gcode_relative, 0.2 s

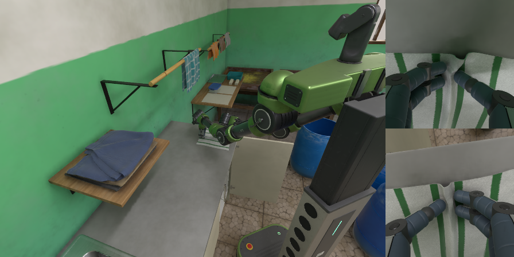R 620 110 925, 0 0 -100, -74 67 0, 11, tips 0 -14 143, 12 14 145, -12 14 145. L 747 248 926, 0 0 -100, 74 -67 0, 10, tips 0 14 144, 12 -13 145, -12 -13 145. Base. Camera -416 706 1838, 79 -26 -56, -34 -94 -5

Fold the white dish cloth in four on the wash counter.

T1 G91 G1 X0.0 Y0.0 Z0.0 A0.0 B0.0 C0.0 S23.6
T1 M100 (thumb) 0.0 -3.0 0.2
T1 M100 (index) 0.0 1.7 0.8
T1 M100 (middle) 0.0 1.7 0.8
T2 G91 G1 X0.0 Y0.0 Z0.0 A0.0 B0.0 C0.0 S23.7
T2 M100 (thumb) 0.0 1.9 0.4
T2 M100 (index) 0.0 -2.3 0.7
T2 M100 (middle) 0.0 -1.6 0.3
